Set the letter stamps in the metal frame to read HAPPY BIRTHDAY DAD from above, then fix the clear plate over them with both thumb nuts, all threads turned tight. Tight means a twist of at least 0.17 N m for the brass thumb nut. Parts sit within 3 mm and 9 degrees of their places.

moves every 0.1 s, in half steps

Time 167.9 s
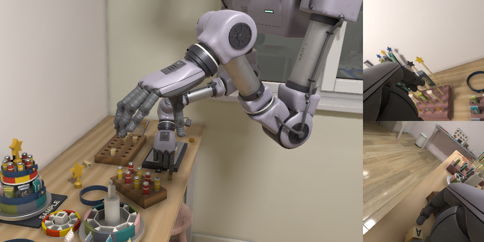C520 R497646528502600495499495400013t515527624i522566626m505543574r489540566l473538559e564563572 L491558397484599494592517535096t515512623i526395624m505394625r484394622l460398603e568569443

hold
hold
R500502500t500503500i500496500
Rt500505500i500495500
R500502500i500495500
R500502500t500504500i500494500
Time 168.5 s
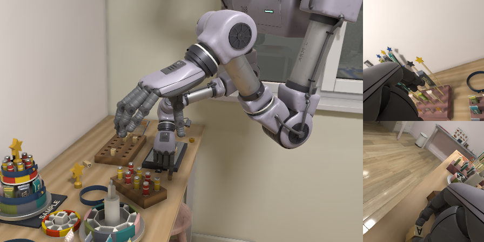C520 R497646528502600495499495400006t515531624i522561626m505543574r489540566l473538559e563563571 L491558397484599494592517535096t515512623i526395624m505394625r484394622l460398603e568569443

Rt500504500i500494500
R500498500t500501500i500497499
R500492500t501507498i500493497m500500499r500500499l500500499
R500484500t501513496i499489495m500500497r500500497l500500497
R500464502t502515495i499487495
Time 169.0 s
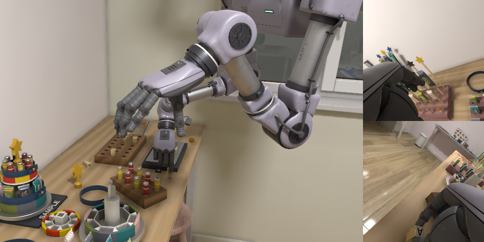C520 R497643528502600495499495400004t514532624i521559625m505543572r489540564l473538558e564563572 L491558397484599494592517535096t515512623i526395624m505394625r484394622l460398603e568569443

R500444502500498500500t502515495i499486495m500500497r500500497
R498434506500492500500m500500497r500500497l500500498
R495434516500486500500m500500497l500500498
R486454543500472500500m500500497r500500497l500500498
R477474569500458500500t504513496i499485494m500500497r500501497l500500498
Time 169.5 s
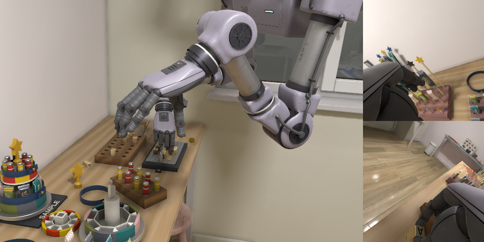C520 R495628535501600496516496401003t514534624i521559626m505543568r489540560l473538555e562558584 L492558397484599494592517535096t515512623i526395624m505394625r484394622l460398603e568569443

R469490589500452500500
R466496599500450498500m500500497r500501498l500501498
R466498605500450498500
R464500605500448500500m500501498r500501498l500501498
R468500597500448500500
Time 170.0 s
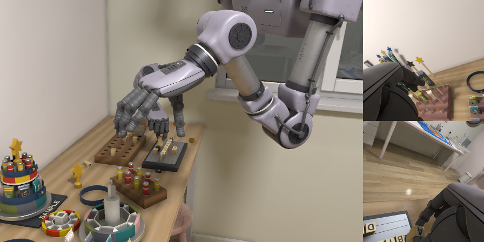C520 R486627562503600497560496420003t514533624i521559626m505544564r488542557l473539552e540550600 L491558397484599494592517535096t515512623i526395624m505394625r484394622l460398603e568569443

R473502581502450500500
R482510557502452500500m500501499r500501499l500501499
R491522530502456500500
R498540510502468500500
R500550500502480500500
